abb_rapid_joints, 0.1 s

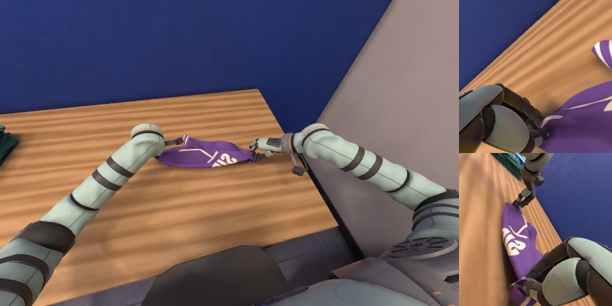R joints 17 66 -18 126 83 -52 8, 433 -212 885, 17 19 -97, 64 73 26, 0, tips 13 37 102, 16 47 104, 3 47 104. L joints 50 27 -40 97 53 -120 112, 558 126 837, 0 0 -100, -92 -39 0, 0, tips 15 -36 102, 18 -49 104, 3 -50 105. Torso joints 224. Base. Head -15 45. Camera 147 -23 1339, 57 -18 -80, -26 -97 4
T_ROB_R: MoveAbsJ [16.7,65.8,-17.6,126.0,83.2,-52.5,8.4], vmax, fine, tool0;
T_ROB_R: g_MoveTo 0.0;
T_ROB_R: Set_thumb [12.6,36.7,102.2];
T_ROB_R: Set_index [15.8,47.2,104.4];
T_ROB_R: Set_middle [3.3,46.6,103.7];
T_ROB_L: MoveAbsJ [50.1,26.7,-40.0,96.6,52.9,-120.1,112.0], vmax, fine, tool0;
T_ROB_L: g_MoveTo 0.5;
T_ROB_L: Set_thumb [14.5,-36.0,102.2];
T_ROB_L: Set_index [17.8,-48.5,104.5];
T_ROB_L: Set_middle [3.4,-49.5,104.7];
Set_torso [223.8];
Set_base [0.0,0.0,0.0];
Set_head [-15.0,45.0];

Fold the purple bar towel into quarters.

T_ROB_R: MoveAbsJ [16.6,65.9,-17.5,126.2,83.1,-52.5,8.5], vmax, fine, tool0;
T_ROB_R: Set_thumb [15.1,53.0,94.1];
T_ROB_R: Set_index [16.5,34.1,98.8];
T_ROB_R: Set_middle [3.7,41.4,101.1];
T_ROB_L: MoveAbsJ [48.5,29.2,-37.8,103.7,57.1,-123.5,109.9], vmax, fine, tool0;
T_ROB_L: g_MoveTo 0.0;
T_ROB_L: Set_thumb [15.5,-51.0,96.2];
T_ROB_L: Set_index [17.0,-37.7,100.3];
T_ROB_L: Set_middle [3.9,-44.8,102.3];
Set_base [0.0,0.1,0.0];
Set_head [-14.9,45.0];
